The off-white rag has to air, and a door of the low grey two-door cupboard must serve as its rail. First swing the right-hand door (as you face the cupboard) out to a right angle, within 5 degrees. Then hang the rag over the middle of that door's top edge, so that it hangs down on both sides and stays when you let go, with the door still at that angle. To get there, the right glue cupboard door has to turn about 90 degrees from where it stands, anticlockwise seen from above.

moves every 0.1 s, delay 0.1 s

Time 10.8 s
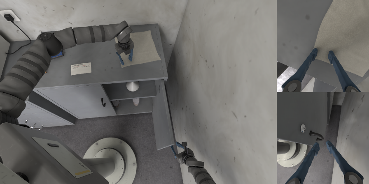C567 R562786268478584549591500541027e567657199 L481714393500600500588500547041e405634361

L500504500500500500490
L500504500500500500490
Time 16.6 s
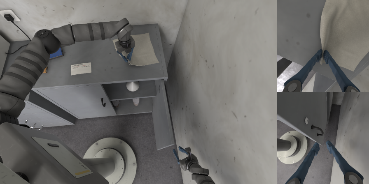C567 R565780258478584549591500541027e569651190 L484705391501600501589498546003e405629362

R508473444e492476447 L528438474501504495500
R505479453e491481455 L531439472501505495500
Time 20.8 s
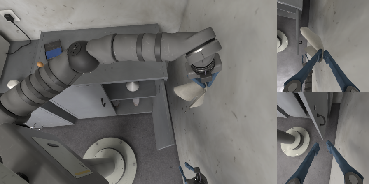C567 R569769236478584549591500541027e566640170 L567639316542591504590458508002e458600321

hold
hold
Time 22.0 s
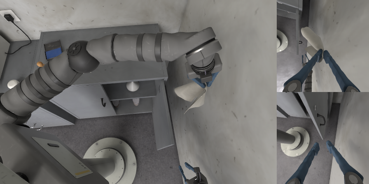C567 R569769236478584549591500541027e566640170 L567639316542591504590458508002e458600321

hold
hold
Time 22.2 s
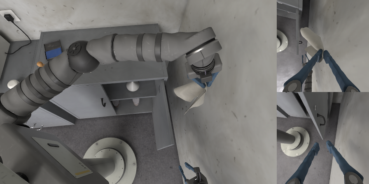C567 R569769236478584549591500541027e566640170 L567639316542591504590458508002e458600321

hold
hold
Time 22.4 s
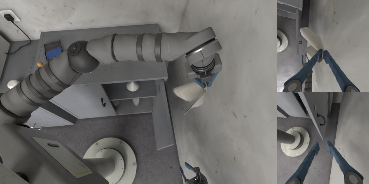C567 R569769236478584549591500541027e566640170 L567639316542591504590458508002e458600321

hold
hold
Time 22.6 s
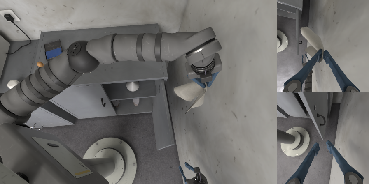C567 R569769236478584549591500541027e566640170 L567639316542591504590458508002e458600321

hold
hold
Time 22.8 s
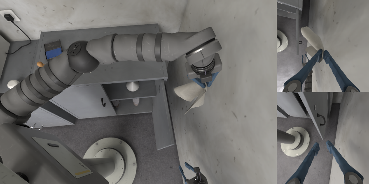C567 R569769236478584549591500541027e566640170 L567639316542591504590458508002e458600321

hold
hold
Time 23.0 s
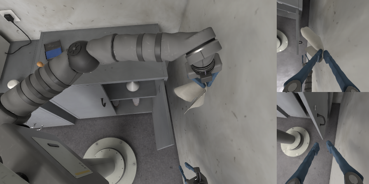C567 R569769236478584549591500541027e566640170 L567639316542591504590458508002e458600321

hold
hold
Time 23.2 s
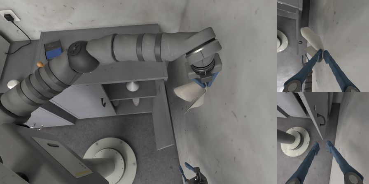C567 R569769236478584549591500541027e566640170 L567639316542591504590458508002e458600321

hold
hold
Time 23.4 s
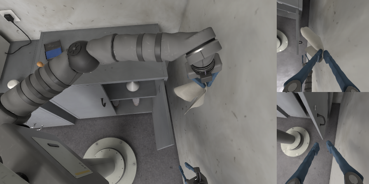C567 R569769236478584549591500541027e566640170 L567639316542591504590458508002e458600321

L500506500
L500513500
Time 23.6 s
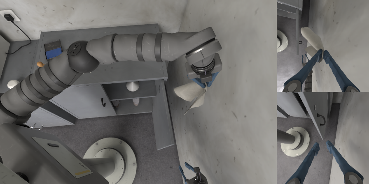C567 R569769236478584549591500541027e566640170 L567639316542591504590458508002e458600321

L500528500
L500541500
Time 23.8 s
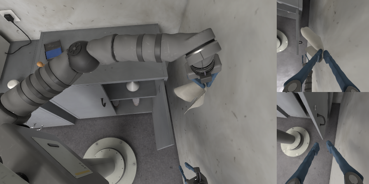C567 R569769236478584549591500541027e566640170 L567641316542591504590458508002e458601321

L499555500
L497565500
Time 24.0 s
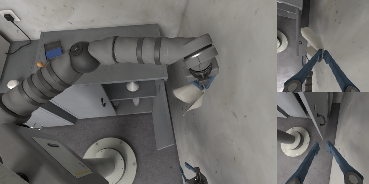C567 R569769236478584549591500541027e566640170 L567646316542591504590458508002e458604323

L494570499e493544519
L490572499
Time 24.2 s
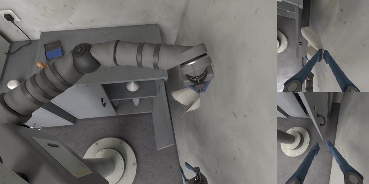C567 R569769236478584549591500541027e566640170 L566656316542591504590458508002e457609326

L485568498
L479563498
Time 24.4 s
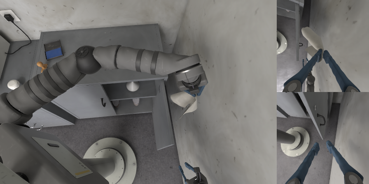C567 R569769236478584549591500541027e566640170 L565667316542591504590458508002e456617329

L470553497
L461543497
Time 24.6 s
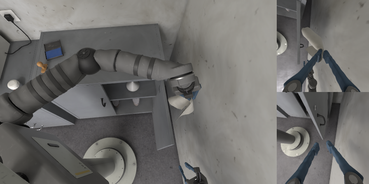C567 R569769236478584549591500541027e566640170 L563677316542591504590458508002e454623332

L452532496
L445524495e460516535
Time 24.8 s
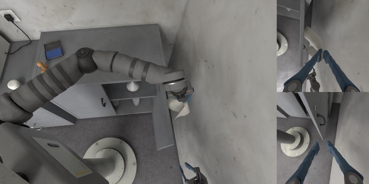C567 R569770236478584549591500541027e566640170 L557685315542591504590458508002e450627337

L440519494e457514534
L437518495
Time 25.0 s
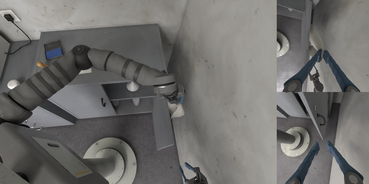C567 R569769236478584549591500541027e566640170 L549689315543590504590457508002e444630342

L438521495
L441527495
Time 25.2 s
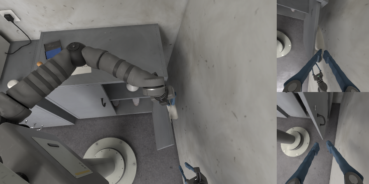C567 R569769236478584549591500541027e566640170 L540692314543590504590457508002e437632348

L446534496
L452541496
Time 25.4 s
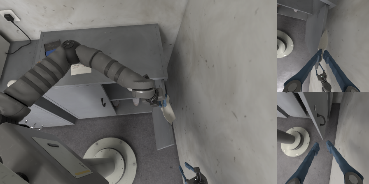C567 R569769236478584549591500541027e566640170 L530696313543590504590457508002e430634352

L460549497
L469554497
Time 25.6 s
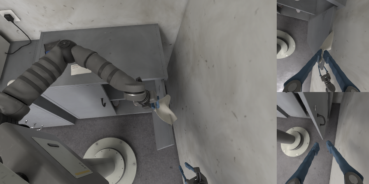C567 R569769236478584549591500541027e566640170 L522701312543590504590457508002e424637354

L480559498
L490561498
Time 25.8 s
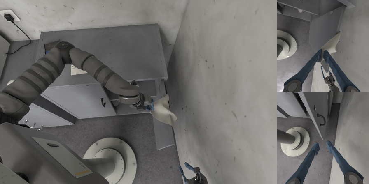C567 R569769236478584549591500541027e566640170 L517710312542590504590457508002e420642355

L501562500e498540488
L510561500e504540484
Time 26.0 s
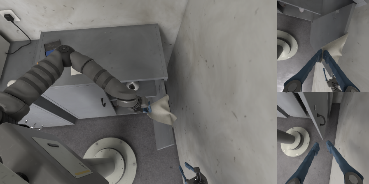C567 R569769236478584549591500541027e566640170 L515719312542591504590458508002e418647355

L518556501
L521548502
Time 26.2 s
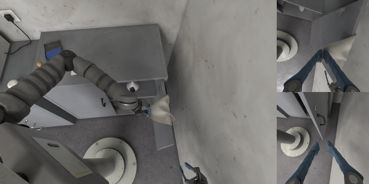C567 R569769236478584549591500541027e566640170 L515729312542591503590458508002e418654352

L520536502
L515525501
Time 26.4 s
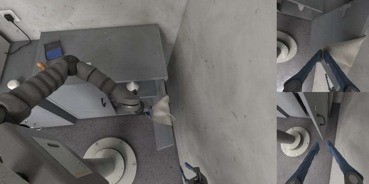C567 R569770236478584549591500541027e566640170 L519737312542591503590458508002e420659349

L509514501
hold
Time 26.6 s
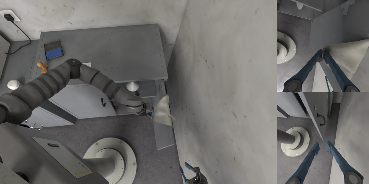C567 R569770236478584549591500541027e566640170 L521742312542591504591458508002e422662347

hold
hold
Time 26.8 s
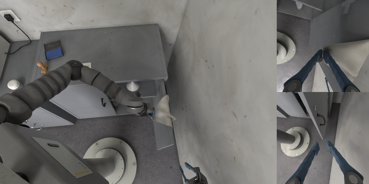C567 R569769236478584549591500541027e566640170 L522743312542591504590458508002e423662346

hold
hold
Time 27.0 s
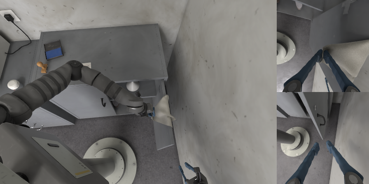C567 R569769236478584549591500541027e566640170 L523743312542591504590458508002e423663346

hold
hold
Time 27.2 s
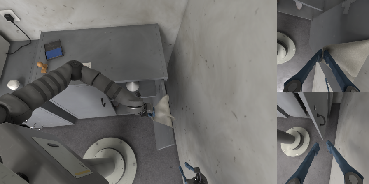C567 R569769236478584549591500541027e566640170 L523743312542591504590458508002e423663346

hold
hold
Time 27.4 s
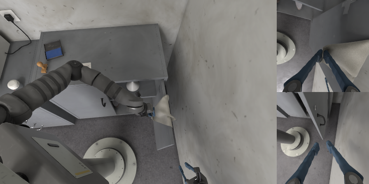C567 R569769236478584549591500541027e566640170 L523743312542591504590458508002e423663346

hold
hold
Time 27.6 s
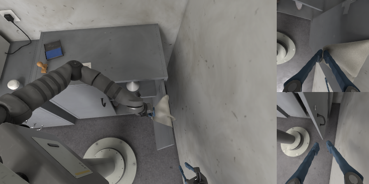C567 R569769236478584549591500541027e566640170 L523743312542591504590458508002e423663346

L501500500500500500538
hold
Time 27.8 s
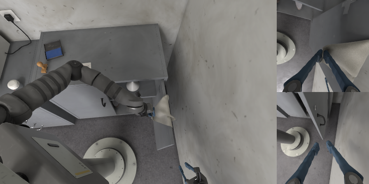C567 R569769236478584549591500541027e566640170 L523743312542591504590458508002e423663346

hold
L500500500
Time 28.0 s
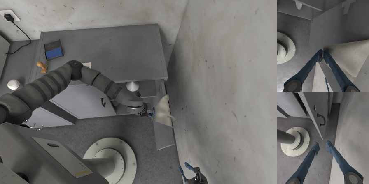C567 R569769236478584549591500541027e566640170 L523743312542591504590458508002e423663346

hold
hold
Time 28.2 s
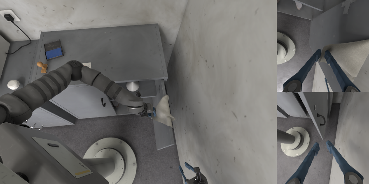C567 R569769236478584549591500541027e566640170 L523743312542591504590458508026e423663346

hold
hold
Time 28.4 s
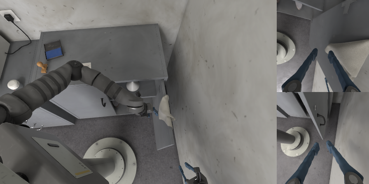C567 R569769236478584549591500541027e566640170 L523743312542591504590458508040e423663346

L498497500500500500503
L494492499
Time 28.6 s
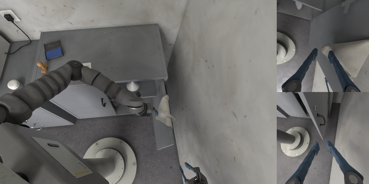C567 R569769236478584549591500541027e566640170 L523743312542591504590458508040e423663346

L487481499500500500514
L478469498
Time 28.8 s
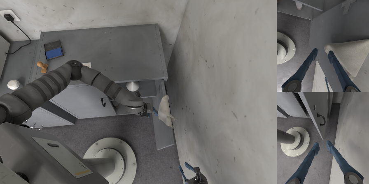C567 R569769236478584549591500541027e566640170 L522743312542591504590458508040e423662347

L471457498500500500520
L466451497
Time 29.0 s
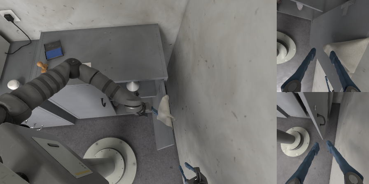C567 R569769236478584549591500541027e566640170 L519739312542591504590458508054e421660349

L464448497500500500511
L464448497
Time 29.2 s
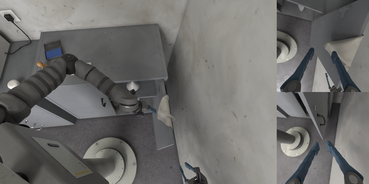C567 R569769236478584549591500541027e566640170 L514731312542590504590457508066e417655352

L467454497500501501504
L474464498
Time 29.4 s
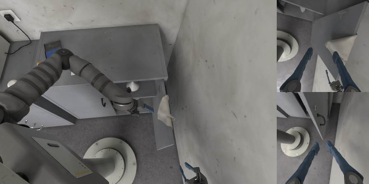C567 R569769236478584549591500541027e566640170 L509723311543590504590457508076e413650356

L483476498
L491487499
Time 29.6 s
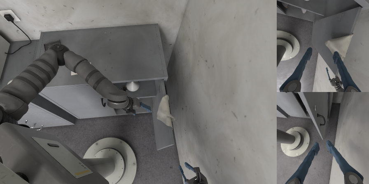C567 R569769236478584549591500541027e566640170 L504716311543590504590457508080e410646358

hold
hold
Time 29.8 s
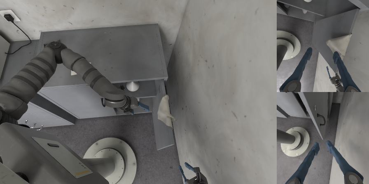C567 R569769236478584549591500541027e566640170 L502714310542591504590458507080e409644359

L499499500
hold
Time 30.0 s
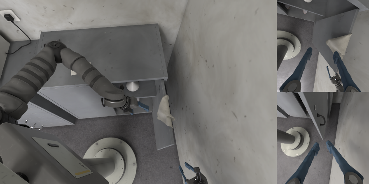C567 R569769236478584549591500541027e566640170 L502713310542591504590458507080e409644359

hold
hold
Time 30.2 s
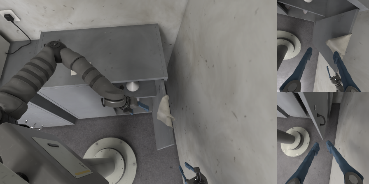C567 R569769236478584549591500541027e566640170 L502713310542591504590458507080e409644359

hold
hold
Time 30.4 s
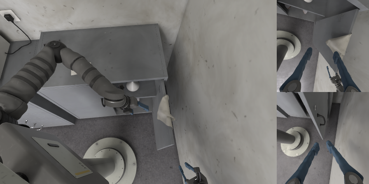C567 R569769236478584549591500541027e566640170 L502713310542591504590458507080e409644359

hold
hold
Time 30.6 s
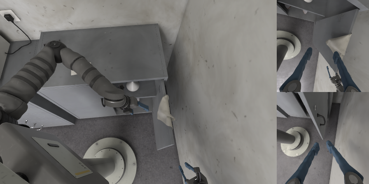C567 R569769236478584549591500541027e566640170 L502713310542591504590458507080e409644359

hold
hold
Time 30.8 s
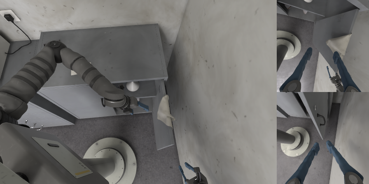C567 R569769236478584549591500541027e566640170 L502713310542591504590458507080e409644359

hold
hold
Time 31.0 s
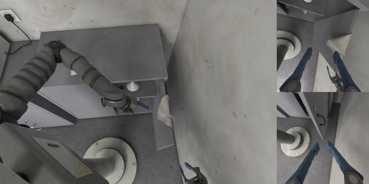C567 R569769236478584549591500541027e566640170 L502713310542591504590458507080e409644359

hold
hold
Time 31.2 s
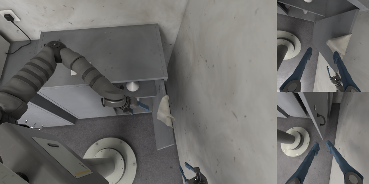C567 R569769236478584549591500541027e566640170 L502713310542591504590458507080e409644359

hold
hold
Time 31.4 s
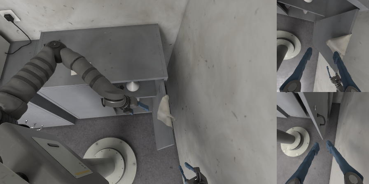C567 R569769236478584549591500541027e566640170 L502713310542591504590458507080e409644359

done
